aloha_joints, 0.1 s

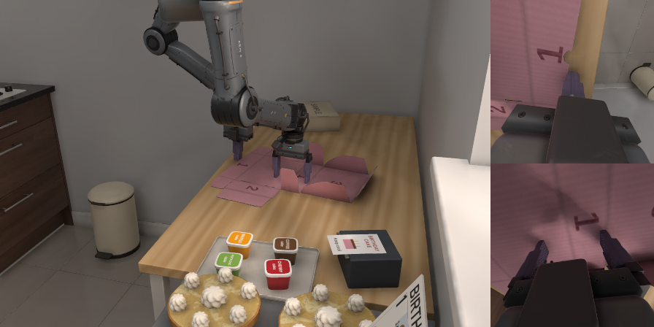R joints 2 1 -50 76 -7 -76 3, 285 39 14, 0 0 -100, 80 -60 0, 94. L joints -32 31 -23 106 -25 -64 -68, 140 238 15, -4 3 -100, -80 60 5, 0. Torso joints 695. Base. Camera -83 -1285 648, 15 91 -39, 99 -17 -2
[-0.566, 0.549, -0.410, 1.855, -0.444, -1.115, -1.178, 0.00, 0.027, 0.013, -0.869, 1.324, -0.121, -1.331, 0.060, 1.00, 0.695, 0.000, 0.000, 0.000]

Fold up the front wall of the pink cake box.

[-0.586, 0.532, -0.366, 1.908, -0.492, -1.145, -1.165, 0.00, 0.031, 0.013, -0.877, 1.301, -0.115, -1.311, 0.063, 1.00, 0.693, 0.000, 0.000, 0.000]
